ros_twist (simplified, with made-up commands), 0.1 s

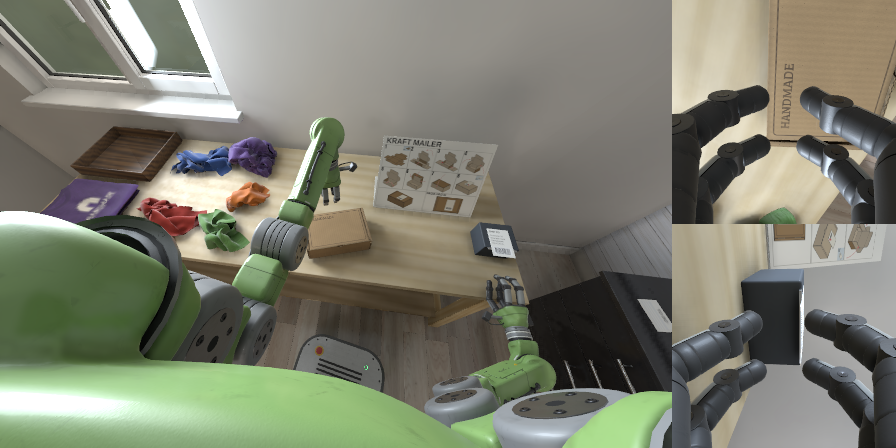R 497 -436 868, 98 19 -11, 11 1 99, 26, tips 18 -21 147, 18 21 146, -18 20 146, -18 -21 146. L 581 188 998, 0 0 -100, -88 -48 0, 19, tips 19 17 147, 18 -17 146, -18 -17 146, -18 17 147. Base. Head 17 57. Camera 107 12 1614, 51 17 -84, 30 -95 -1

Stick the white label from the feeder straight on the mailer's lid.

right_twist: {linear: {x: -0.008, y: 0.008, z: 0.008}, angular: {x: 0.00, y: 0.00, z: 0.00}}
right_gripper: {position: 0.026}
right_thumb: {thumb_x: 0.000, thumb_y: 0.000, thumb_z: 0.000}
right_index: {index_x: 0.000, index_y: 0.000, index_z: 0.000}
right_middle: {middle_x: 0.000, middle_y: 0.000, middle_z: 0.000}
right_ring: {ring_x: 0.000, ring_y: 0.000, ring_z: 0.000}
left_twist: {linear: {x: -0.009, y: 0.010, z: 0.004}, angular: {x: 0.00, y: 0.00, z: 0.00}}
left_gripper: {position: 0.019}
left_thumb: {thumb_x: 0.000, thumb_y: 0.000, thumb_z: 0.000}
left_index: {index_x: 0.000, index_y: 0.000, index_z: 0.000}
left_middle: {middle_x: 0.000, middle_y: 0.000, middle_z: 0.000}
left_ring: {ring_x: 0.000, ring_y: 0.000, ring_z: 0.000}
cmd_vel: {linear: {x: 0.029, y: -0.069}, angular: {z: -0.11}}
head: {pan: 0.00, tilt: 0.00}
